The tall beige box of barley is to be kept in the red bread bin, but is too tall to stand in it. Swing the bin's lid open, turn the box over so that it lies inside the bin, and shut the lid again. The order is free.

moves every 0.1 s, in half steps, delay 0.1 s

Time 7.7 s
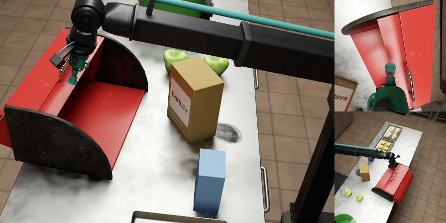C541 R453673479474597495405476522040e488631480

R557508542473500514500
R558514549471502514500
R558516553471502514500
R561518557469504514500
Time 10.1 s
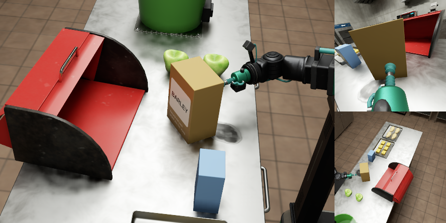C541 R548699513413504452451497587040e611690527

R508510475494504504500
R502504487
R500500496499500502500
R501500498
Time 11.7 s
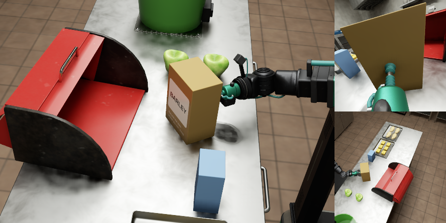C541 R539701502411500454454500589000e604695516

R487490494504500491500
R475480488509500482500
R463470480512500475500
R454466475515500470500
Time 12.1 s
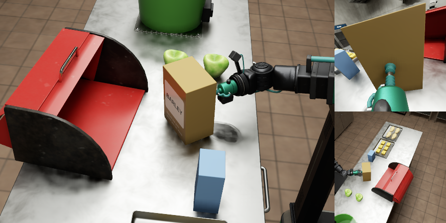C541 R534697500412513454454500589000e600687514

R449470472518500469500
R449474472518500469500
R451480473519500467500
R452486476517500466500
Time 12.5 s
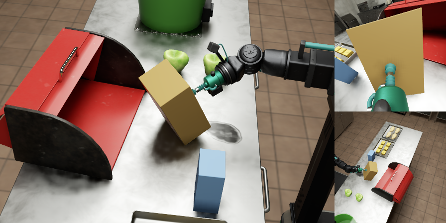C541 R525692495417537457454500589000e590675510

R453488477517500466500
R455488478518500469500
R459484480520494474500
R460482482520486477500
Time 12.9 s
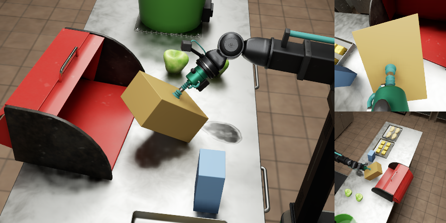C541 R513690489432564464453499588000e571660502

R460480487522480478500
R461480488520476481500
R462484492521472486500
R462488495520470487500
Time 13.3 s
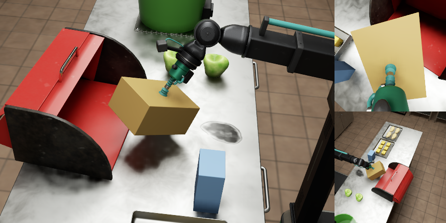C541 R506687487448578466440495580000e558653500

R463494497518470487500
R462498499518470487500
R462502504519470489500
R463504506519470489500
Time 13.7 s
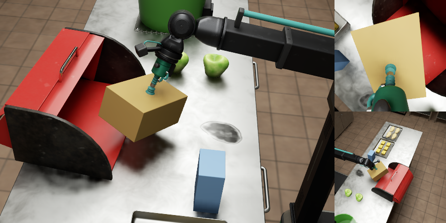C541 R496686487466589468421491560000e537647499

R466506506516468490500
R465508507514468489500
R467510508517470488500
R467510508517470488500
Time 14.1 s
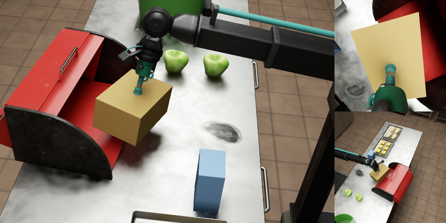C541 R490688488479594472409492542000e526646499

R470510507513472491500
R473508509510478494500
R478506509507486495500
R481504506504492497500
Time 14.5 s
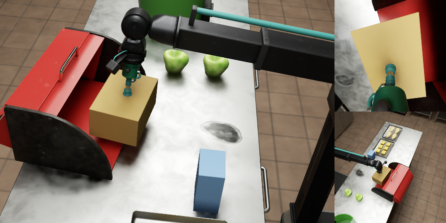C541 R483691490491598480403496522000e512647498

R489500504
hold
R502496501500500500500
hold
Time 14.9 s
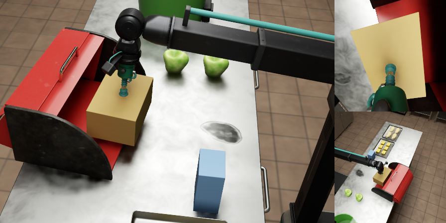C541 R481692491492598480402496521000e510647498

R495498502
R472506506
R445516511499500497500
R431524513498500495500
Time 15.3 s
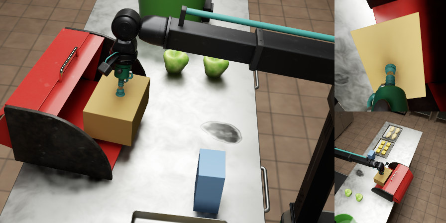C541 R477693492493598480402497521000e508648499

R433524514497500496500
R447520512
R460514509499500502500
R468506506503502513500
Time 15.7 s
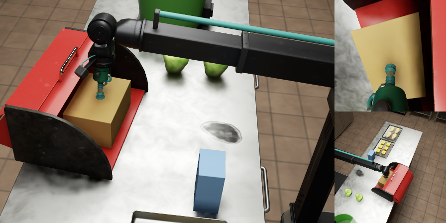C541 R463699495495598479402499521000e491654502

R473502505505502522530
R487500503504502520500
hold
hold
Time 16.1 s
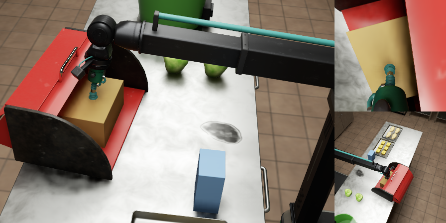C541 R460699495483597481403488522040e493654502

R500500500
hold
hold
hold
